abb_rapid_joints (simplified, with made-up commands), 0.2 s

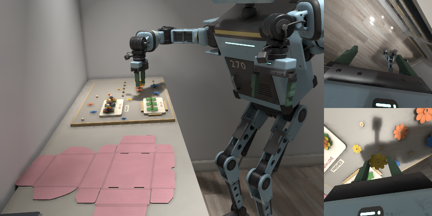R joints 111 76 -85 110 -92 89 -89, 448 -420 92, 0 0 -100, -84 -55 0, 51. L joints 1 121 29 109 115 -79 32, 450 394 214, 0 0 -100, 0 -100 0, 110. Torso joints 387. Base. Camera 1199 937 491, -52 -79 -33, -83 55 -2
T_ROB_R: MoveAbsJ [111.4,75.8,-85.0,109.9,-92.0,89.1,-89.2], v10, fine, tool0;
T_ROB_R: g_MoveTo 50.5;
T_ROB_L: MoveAbsJ [0.6,121.0,28.9,109.0,115.0,-79.2,31.5], v10, fine, tool0;
T_ROB_L: g_MoveTo 110.0;
Set_torso [386.9];
Set_base [0.0,0.0,0.0];

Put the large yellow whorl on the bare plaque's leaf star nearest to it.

T_ROB_R: MoveAbsJ [110.8,69.4,-84.1,111.8,-92.7,89.9,-80.5], v300, fine, tool0;
T_ROB_R: g_MoveTo 46.6;
Set_base [-0.1,-0.1,0.0];
